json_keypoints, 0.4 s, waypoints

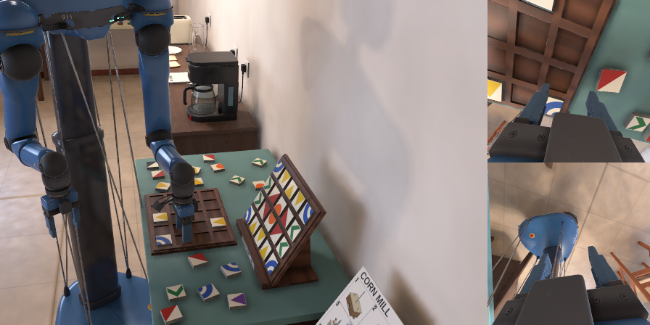R 220 -222 132, 0 0 -100, 0 -100 0, 66. L 396 98 67, -1 0 -100, 94 -34 -1, 66. Base. Camera 1469 -650 1059, -64 60 -49, 67 74 4
{"right": {"points": [219.8, -222.1, 251.9, 219.9, -179.1, 131.9, 220.2, -265.1, 131.9]}, "left": {"points": [397.1, 98.0, 187.4, 436.6, 83.6, 67.0, 355.4, 113.0, 67.9]}, "base": [0.0, 0.0, 0.000]}

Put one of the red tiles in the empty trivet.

{"right": {"points": [219.9, -222.1, 251.8, 219.9, -179.0, 131.8, 220.3, -265.0, 131.8]}, "left": {"points": [486.0, 88.7, 175.0, 527.4, 77.4, 54.9, 444.2, 100.6, 55.1]}, "base": [0.0, 0.1, 0.000]}
